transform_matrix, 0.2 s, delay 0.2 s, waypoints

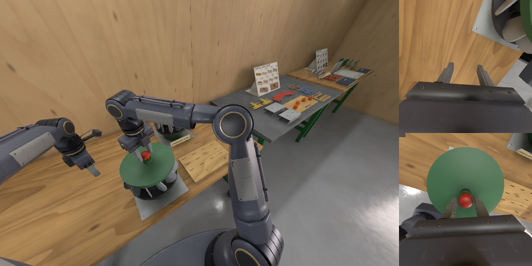R 452 57 252, 0 0 -100, 62 -78 0, 41. L 513 284 177, 0 0 -100, -87 -50 0, 56. Base. Camera 52 -28 671, 70 -26 -66, -35 -94 0
right matrix: 0.782 0.623 0.000 0.452 0.623 -0.782 -0.004 0.057 -0.002 0.003 -1.000 0.252; gripper: 0.041
left matrix: 0.502 -0.865 -0.001 0.513 -0.865 -0.502 -0.003 0.284 0.002 0.002 -1.000 0.177; gripper: 0.056
base: 0.000 0.000 0.000

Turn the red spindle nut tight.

right matrix: -0.056 0.998 0.001 0.452 0.998 0.056 -0.002 0.057 -0.002 0.001 -1.000 0.252
left matrix: 0.502 -0.865 -0.001 0.513 -0.865 -0.502 -0.002 0.284 0.002 0.002 -1.000 0.177
base: 0.000 0.000 -0.001
